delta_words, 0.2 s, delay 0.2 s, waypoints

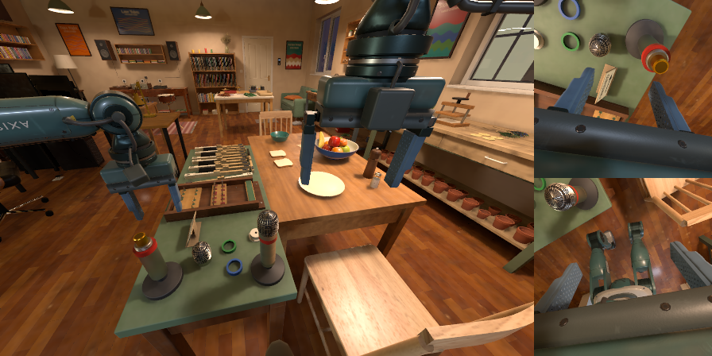R 115 129 214, 0 100 0, 100 0 -6, 110. L -241 271 301, 0 100 1, -94 0 -33, 68. Base. Camera 505, 0 53 85, 100 0 0

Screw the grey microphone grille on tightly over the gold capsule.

R right 0 L right 44 down 90 away 32 ccw 35 B499500500
